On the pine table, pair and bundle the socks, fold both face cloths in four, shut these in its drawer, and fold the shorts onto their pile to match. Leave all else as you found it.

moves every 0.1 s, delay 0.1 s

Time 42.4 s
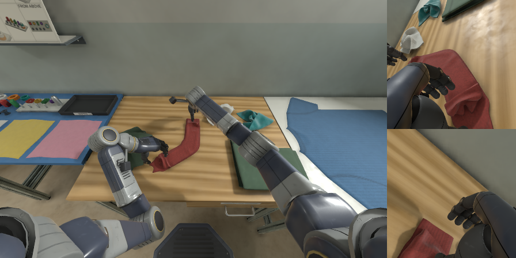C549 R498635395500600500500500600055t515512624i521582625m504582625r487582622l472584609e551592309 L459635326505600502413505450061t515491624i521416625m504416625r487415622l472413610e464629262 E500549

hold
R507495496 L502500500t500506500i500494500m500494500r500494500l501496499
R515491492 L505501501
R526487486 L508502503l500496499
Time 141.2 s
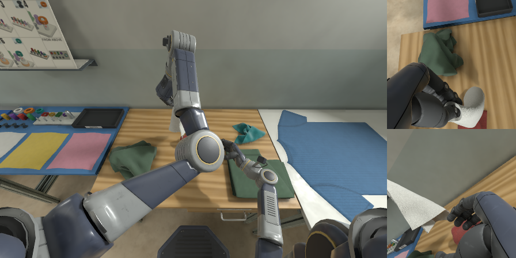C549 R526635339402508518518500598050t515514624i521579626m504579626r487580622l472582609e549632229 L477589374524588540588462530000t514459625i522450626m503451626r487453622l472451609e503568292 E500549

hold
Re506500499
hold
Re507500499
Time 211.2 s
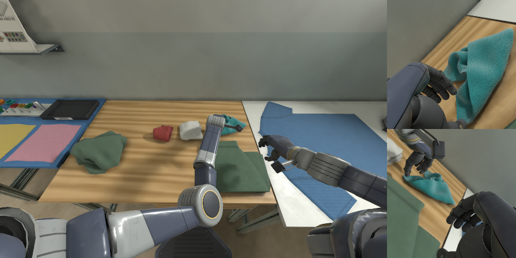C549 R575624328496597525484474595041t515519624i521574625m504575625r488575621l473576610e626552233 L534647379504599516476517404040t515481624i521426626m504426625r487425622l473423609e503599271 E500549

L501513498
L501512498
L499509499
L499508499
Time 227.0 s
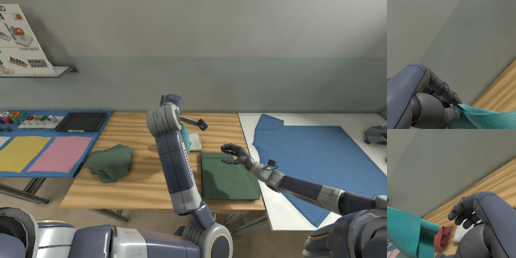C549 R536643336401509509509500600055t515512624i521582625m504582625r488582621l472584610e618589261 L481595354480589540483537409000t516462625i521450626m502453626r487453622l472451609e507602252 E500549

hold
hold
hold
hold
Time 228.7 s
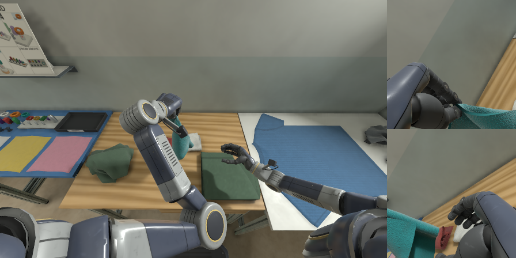C549 R536642336401509509509500600055t515512624i521582625m504582625r488582621l472584610e618589261 L481594352494590543449535421000t516461625i521450626m502453625r487453622l472451609e505601264 E500549

L498499498499512501500
L499499498499511501500e498492516
L498499497499511501500
L498499497499512500500
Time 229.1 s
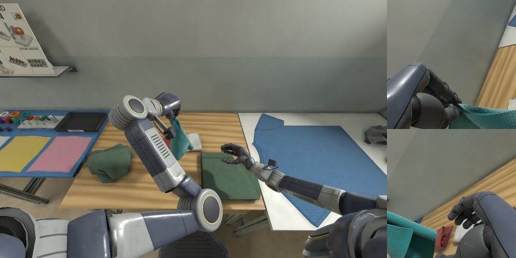C549 R536642336401509509509500600055t515512624i521582625m504582625r488582621l472584610e618589261 L481594352500590543437533430000t516461625i521450626m502453625r487453622l472451609e504599270 E500549

L498499498499512500500
L498500498499511501500
L498500497499511501500
L498499497499512500500
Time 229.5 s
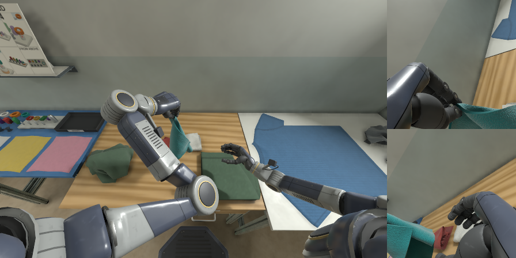C549 R536642336401509509509500600055t515512624i521582625m504582625r488582621l472584610e618589261 L480594351506591541425531442000t516461625i521450626m502453625r487453622l472451609e501597277 E500549

L499498498499512500500
L498499498499511501500e494492514
L497499498499511501500e498487513
L497499498499511501500e514460512
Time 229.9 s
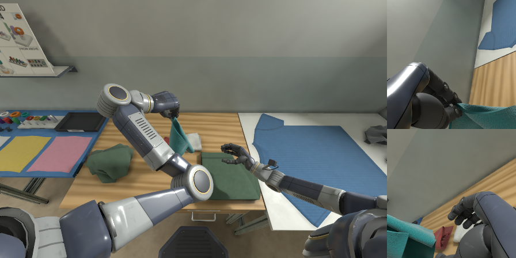C549 R536642336401509509509500600055t515512624i521582625m504582625r488582621l472584610e618589261 L480594351512592538415529456000t516461625i521450626m502453625r487453622l472451609e498595283 E500549

L498499498499511501500e525433510
L501499497499512500500e518432509
L500499497499512501500e506445509
L498499497499511502500e498456509
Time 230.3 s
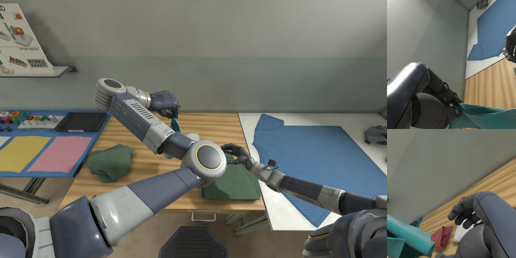C549 R536643336401509509509500600055t515512624i521582625m504582625r488582621l472584610e618589261 L481594350518592534409529471000t516461625i521450626m502454625r487453622l472451609e505572288 E500549

Re499500502 L497499498499511501500e495463508
L497499498500510501500t504464481e494469507
L498498498500508501500e495480505
L499498498500505500500e495487504
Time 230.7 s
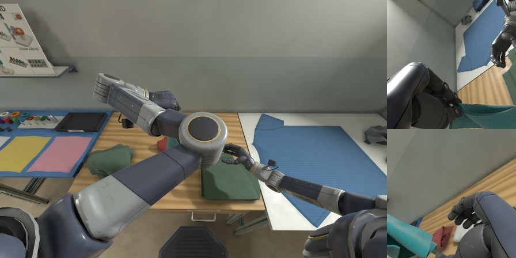C549 R536643336401509509509500600055t515512624i521582625m504582625r488582621l472584610e619589261 L480593349522593529404527488000t516461625i521450626m502454625r487453622l472451609e503553292 E500549

L500499498500503500500e496494503
L499499499
hold
hold
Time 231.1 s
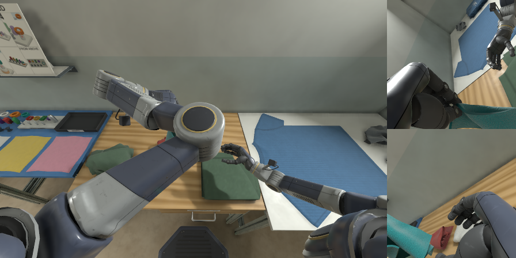C549 R536642336401509509509500600055t515512624i521582625m504582625r488582621l472584610e618589261 L481593349523593529404526492000t516461625i521450626m502454625r487453622l472451609e502551292 E500549

hold
hold
hold
hold
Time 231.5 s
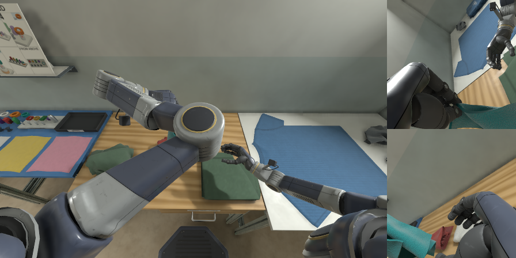C549 R536642336401509509509500600055t515512624i521582625m504582625r488582621l472584610e618589261 L481593349523593528404526492000t516460625i521450626m502454625r487453622l472451609e502551292 E500549

hold
hold
hold
hold
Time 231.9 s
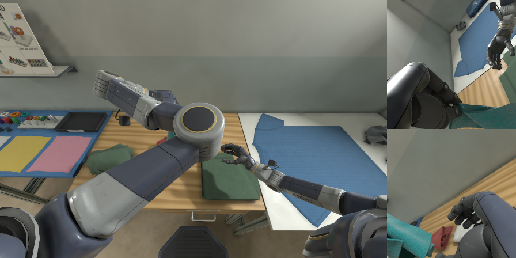C549 R536642336401509509509500600055t515512624i521582625m504582625r488582621l472584610e618589261 L481593349523593528404526492000t516460625i521450626m502454625r487453622l472451609e502551292 E500549

hold
hold
hold
hold
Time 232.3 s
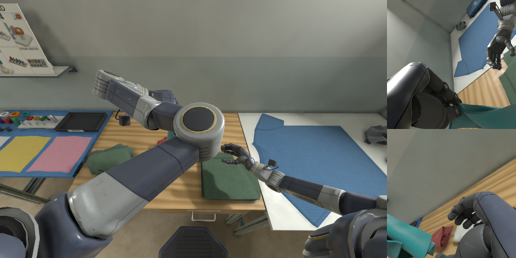C549 R536642336401509509509500600055t515512624i521582625m504582625r488582621l472584610e618589261 L481593349523593528404526492000t516460625i521450626m502454625r487453622l472451609e502551292 E500549

hold
hold
hold
hold
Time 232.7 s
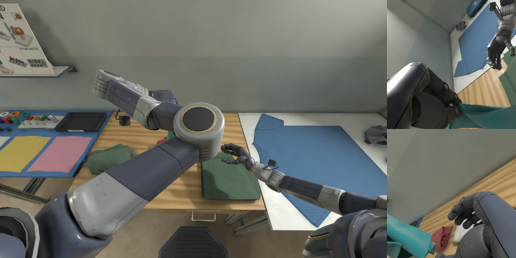C549 R536642336401509509509500600055t515512624i521582625m504582625r488582621l472584610e618589261 L481593349523593528404526492000t516460625i521450626m502454625r487453622l472451609e502551292 E500549

hold
hold
hold
hold
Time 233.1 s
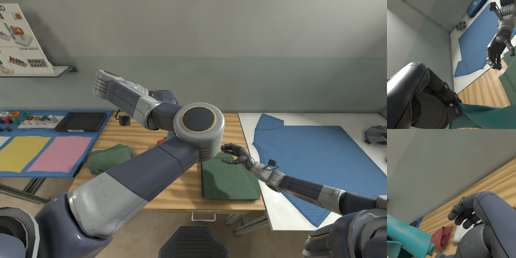C549 R536642336401509509509500600055t515512624i521582625m504582625r488582621l472584610e618589261 L481593349523593528404526492000t516460625i521450626m502454625r487453622l472451609e502551292 E500549

hold
hold
hold
R496498501500499500500t500510500i500492500m500492500r500492500l500493500
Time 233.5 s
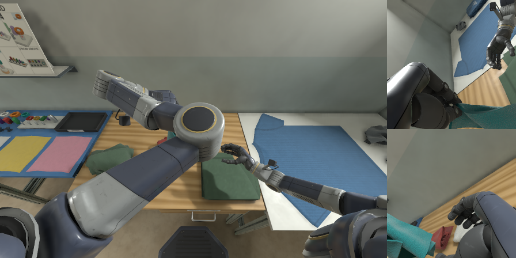C549 R536642336401509509509500600055t515512624i521582625m504582625r488582621l472584610e618589261 L481593349523593528404526492000t516460625i521450626m502454625r487453622l472451609e502551292 E500549

R492496502500497499500t500512500i500488500m500488500r500488500l500490500
R487495504500495498500t500504500i500495500m500496500r500494500l500495499
R483493505501492497500t501509499i500496500m500499500r500496500l500495499
R481492506501491497500t500501500i500498500m500497500r500497500l500499500
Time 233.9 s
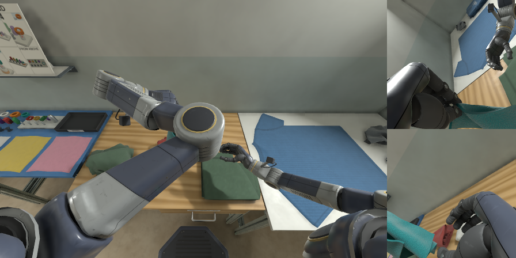C549 R533641337401510504504500600036t515521624i521573625m504572625r488573622l472576609e618587264 L481593349523593528404526492000t516460625i521450626m502454625r487453622l472451609e502551293 E500549

R481491507501491496500t500503500i500496500l500496500
R480491507501491496500t500502500i500498500m500499500l500498500
R480491506500491497500t502517496i500492498m500497499
R480492506500491497500t500503500i500499500m500499500
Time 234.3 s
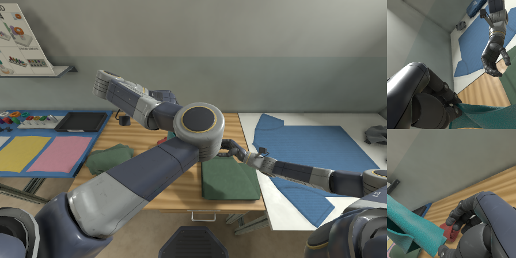C549 R525638340402516490490499599031t515524624i521570625m504570625r488570622l472572609e615582276 L481593349523593528404526492000t516460625i521450626m502454625r487453622l472451609e502551292 E500549

R480492507501492496500t501509498i500495499m500495499
R480491507501492496500t499491502i500503501m500500501
R480491506501491497500
R480492506501491497500
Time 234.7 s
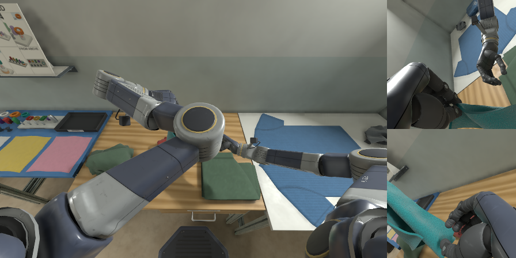C549 R516635343405521477477499597019t516533623i521566624m504567625r488570622l472572609e610576287 L481593349523593528404526492000t516460625i521450626m502454625r487453622l472451609e502551292 E500549

R482492505500492497500
R486494504500494497500
R491496502500496498500
R495498500
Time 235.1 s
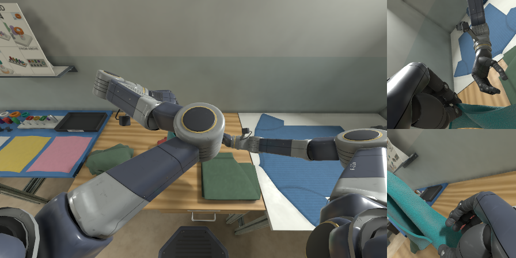C549 R509632345410526465464500593029t515525624i521569625m504569625r488570622l472572609e603570296 L481593349523593528404526492000t516460625i521450626m502454625r487453622l472451609e503551292 E500549

hold
hold
hold
hold
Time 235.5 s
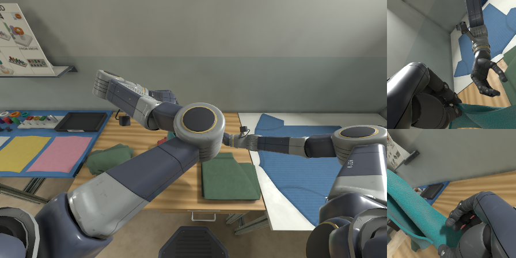C549 R508632345410526464463500593029t515525624i521569625m504569625r488570622l472572609e603570297 L481593349523593528404526492000t516460625i521450626m502454625r487453622l472451609e503551292 E500549

hold
hold
hold
hold
hold
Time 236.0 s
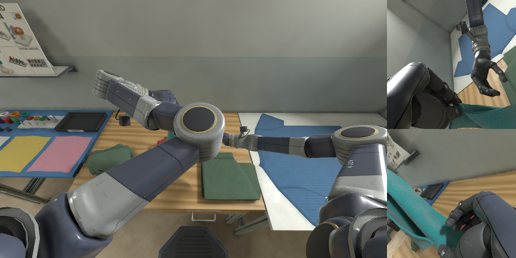C549 R508632345410526465463500593029t515525624i521569625m504569625r488570622l472572609e603570297 L481593349523593528404526492000t516460625i521450626m502453625r487453622l472451609e503551292 E500549

hold
R497496497501500498500t500501500m500498500r500498500l500498500
R495493495502501496500t500503500m500499500l500497500
R492490492502503494500t501510498i500496499m500497499r500498500
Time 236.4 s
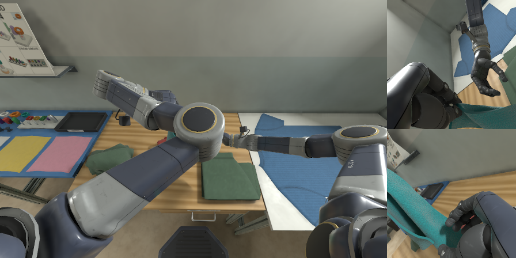C549 R508631345411528465464500593028t515525624i521569625m504568625r488569622l472571609e604568296 L481593349523593528404526492000t516460625i522450626m502453625r487453622l472451609e503551292 E500549

R490487489502504492500t500502500i500499500m500499500
R489486488503503491500t501508498i500496499m500497499
R488487488504503491500t500498501i500502501m499500500
R488489489503504491500t500496501i500500501m500501500
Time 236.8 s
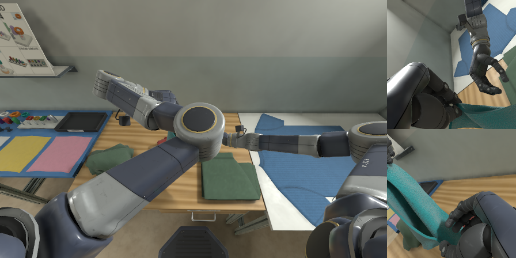C549 R504627341413538470468501595020t515531623i521566625m504566625r488567622l472569609e606563294 L481593349523593528404526492000t516460625i522450626m502453625r487453622l472451609e503551292 E500549

R488491491503504490500
R488494492503503491500
R488496493502503493500
R488499494501502495500
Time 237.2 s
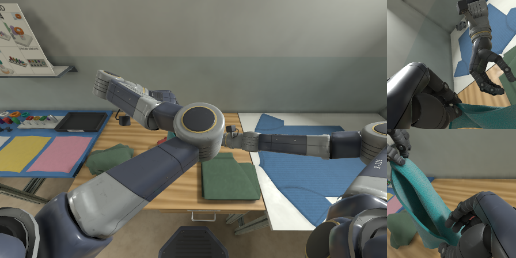C549 R499623338418553478474500597024t515527624i521567626m504567625r488567622l472569609e609563292 L481593349523593528404526492000t516460625i522450626m502453625r487453622l472451609e503551292 E500549

R488501495501500498500
R487502496501500499500
R487502496
R488503496500500499500
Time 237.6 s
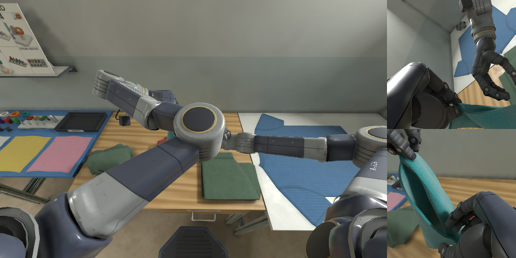C549 R495624336420556479475500597025t515527624i521566626m504567625r488567622l472569609e608567292 L481593349523593528404526492000t516460625i522450626m502453625r487453622l472451609e503551292 E500549

R490504497
R492504498501500499500
R494504498
R497505498500500499500
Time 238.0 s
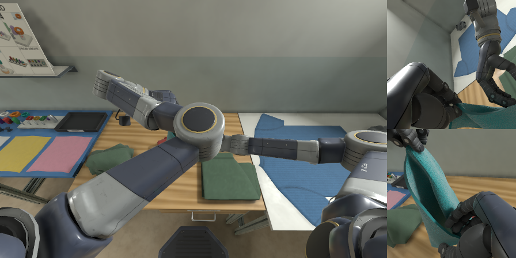C549 R490626335420557479475500597025t515527624i521566626m504567625r488567622l472569609e606572293 L481593349523593528404526492000t516460624i522450626m502453625r487453622l472451609e503551292 E500549

R498505498
R499506499
R499507499
R499508499
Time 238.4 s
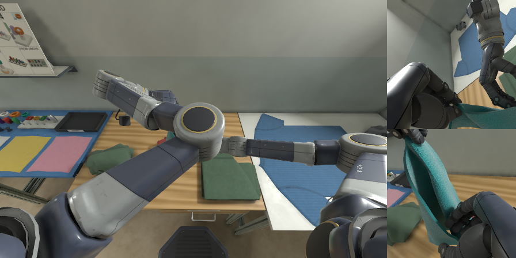C549 R490629335421557479475500597025t515527624i521566626m504567625r488567622l472569609e605574293 L481593349523593528404526492000t516460624i522450626m502453625r487453622l472451609e503551292 E500549

R499508499
R499508499
R499508500
R499507500
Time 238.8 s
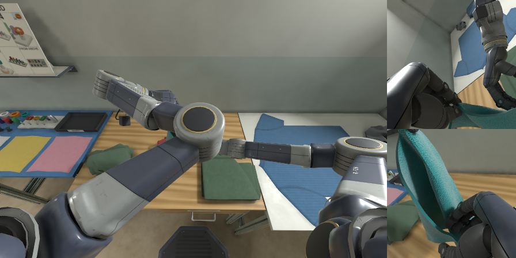C549 R490633335421557479475500597025t515527624i521566626m504567625r488567622l472569609e604578293 L481593349523593528404526492000t516460624i522450626m502453625r487453622l472451609e503551292 E500549

R500504499
R500502499
hold
hold
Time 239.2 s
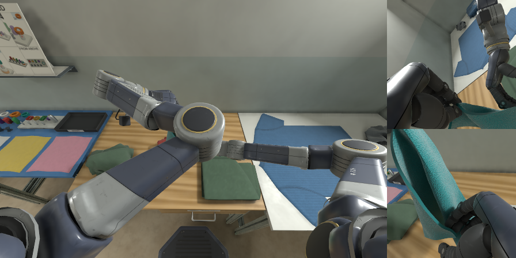C549 R490635336421557479475500597025t515527624i521566626m504567625r488567622l472569609e604579293 L481593349523593528404526492000t516460624i522450626m502453625r487453622l472451609e503551292 E500549

hold
hold
R499499499
hold
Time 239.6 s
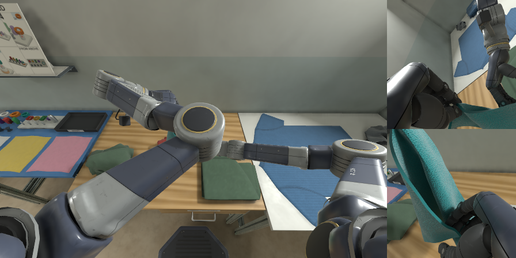C549 R490635336421557479475500597025t515527624i521566626m504567625r488567622l472569609e604579293 L481593349523593528404526492000t516460624i522450626m502453625r487453622l472451609e503551292 E500549

hold
hold
hold
hold
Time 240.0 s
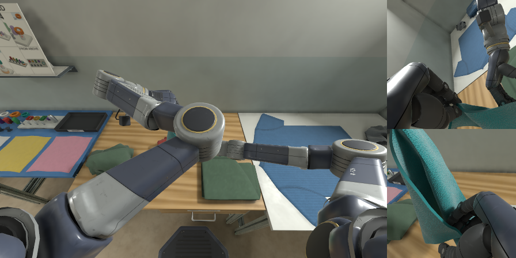C549 R490635336421557479475500597025t515527624i521566626m504567625r488567622l472569609e604579293 L481593349523593528404526492000t516460624i522450626m502453625r487453622l472451609e503551292 E500549

hold
hold
hold
hold
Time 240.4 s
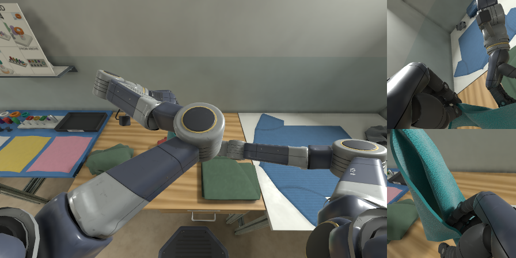C549 R490635336421557479475500597025t515527624i521566626m504567625r488567622l472569609e604579293 L481593349523593528404526492000t516460624i522450626m502453625r487453622l472451609e503551292 E500549

hold
hold
hold
hold
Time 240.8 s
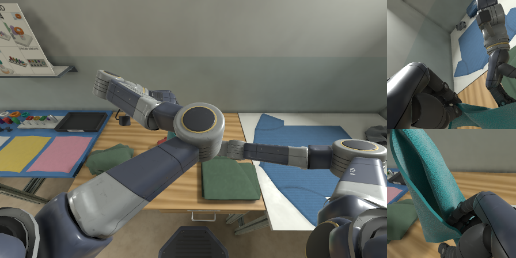C549 R490635336421557479475500597025t515527624i521566626m504567625r488567622l472569609e604579293 L481593349523593528404526492000t516460624i522450626m502453625r487453622l472451609e503551292 E500549

hold
hold
hold
hold
hold
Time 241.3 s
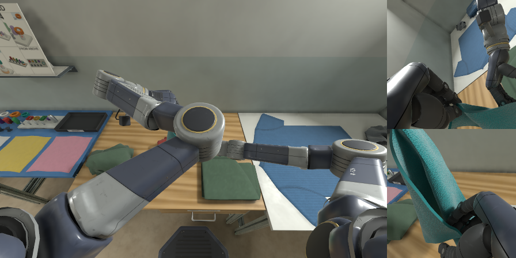C549 R490635336421557479475500597025t515527624i521566626m504567625r488567622l472569609e604579293 L481593349523593528404526492000t516460624i522450626m502453625r487453622l472451609e503551292 E500549

hold
hold
hold
Rt500502500i500498500m500499500r500499500l500498500
Rt500505500i500494500m500496500r500495500l500495500
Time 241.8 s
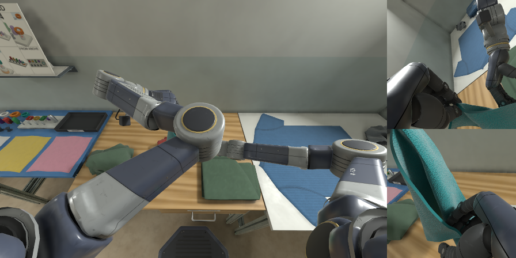C549 R490635336421557479475500597025t515527624i521566626m504567625r488567622l472569609e604579293 L481593349523593528404526492000t516460624i522449626m502453625r487453622l472451609e503551292 E500549

hold
Rt500504500i500494500m500496500r500495500l500495500
Rt500504500i500494500m500496500r500495500l500495500
Rt500504500i500494500m500496500r500495500l500495500
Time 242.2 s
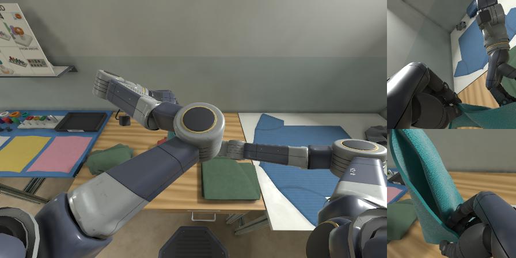C549 R490635336421557479475500597015t515532624i521560626m504563625r488562622l472564609e604579293 L481593349523593528404526492000t516460624i522449626m502453625r487453622l472451609e503551292 E500549

Rt499504500i500494499m500496500r500495500l500495500
Rt499504500i500494499m500495500r500495500l500495500
Rt500504500i500494500r500495500l501495500
Rt500505500m500495500r500495500l501495500
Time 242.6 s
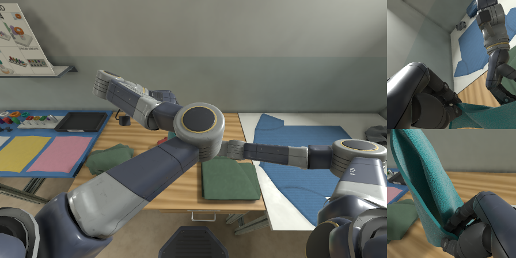C549 R490635336421557479475500597004t515536625i521553625m504557625r488555622l472557609e604579293 L481593349523593528404526492000t516460624i522449626m502453625r487453622l472451609e503551292 E500549

Rt500506500i500494499m500495500r500495500l500495500
Rt500507499m500495500r500495500l500495500
Rt500509499m500495500r500495500l500496500
Rt500505499i500497499m500495500
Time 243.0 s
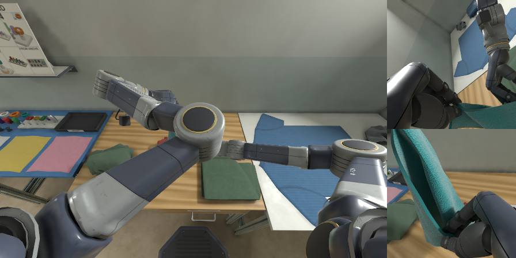C549 R490635336421557479475500597000t515537626i521552626m504552626r488550622l472551609e604579293 L481593349523593528404526492000t516460624i522449626m502453625r487453622l472451609e503551292 E500549

Rt501514495i499492497m500497498
Rt503528489i498485494m500493496
Rt505540480i497479490m501491494
R498500499t505541479i498478489m501490494
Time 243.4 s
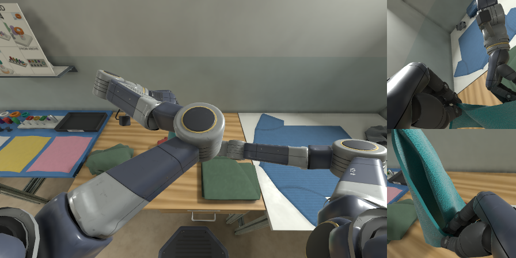C549 R490635336421557479475500597000t515537626i521550625m504551626r488547622l472549609e604579293 L481593349523593528404526492000t516460624i522449626m502453625r487453622l472451609e503551292 E500549

hold
R498499499
R498499500
R498500500i497478489
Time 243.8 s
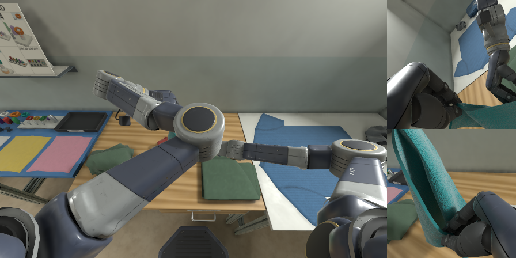C549 R489635336421557479475500597000t515539625i521550626m503550625r488547622l472549609e604579293 L481593349523593528404526492000t516460624i522449626m502453625r487453622l472451609e503551292 E500549

R498500499
R498500499
R498500499
R498500499
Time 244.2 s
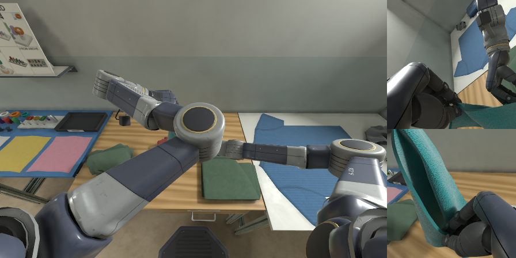C549 R489635336421557479475500597000t515539625i522550626m503550625r488547622l472549609e603579293 L481593349523593528404526492000t516460624i522449626m502453625r487453622l472451609e503551292 E500549

hold
hold
R499499499
hold
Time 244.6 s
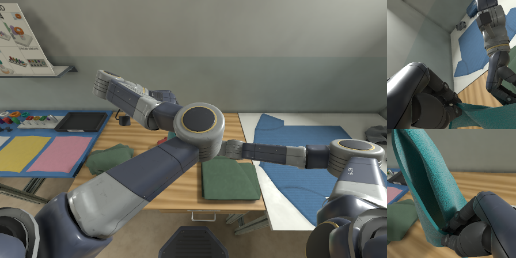C549 R488635336421557479475500597000t515539625i522550626m503550625r488547622l472549609e603579293 L481593349523593528404526492000t516460624i522449626m502453625r487453622l472451609e503551292 E500549

hold
hold
hold
hold
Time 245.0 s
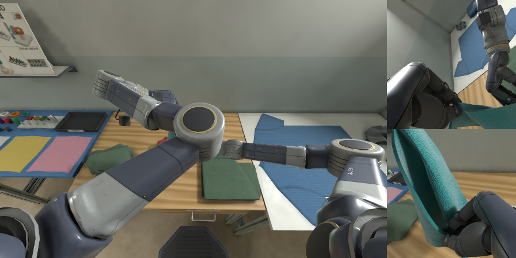C549 R488635336421557479475500597000t515539625i522550626m503550625r488547622l472549609e603579294 L481593349523593528404526492000t516460624i522449626m502453625r487453622l472451609e503551292 E500549

hold
hold
hold
R499499499501500499500 L496500499499498500500e499496501
R499499499502500498500 L493502499499495500500e498492501
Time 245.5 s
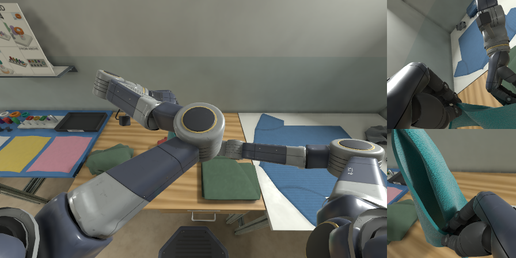C549 R488635336421558480475500597000t515539625i522550626m503550625r488547622l472549609e603580293 L480593349523593528404526491000t516460624i522449626m502453625r487453622l472451609e502550292 E500549

R500498498502500497500 L489503498499492499500e497488501
R500496498503500497500 L486504498498490499500e496485501
R500495499504500496500 L484505499498489500500e494484502
R500495499504500496500 L484505499498488500500e495485501
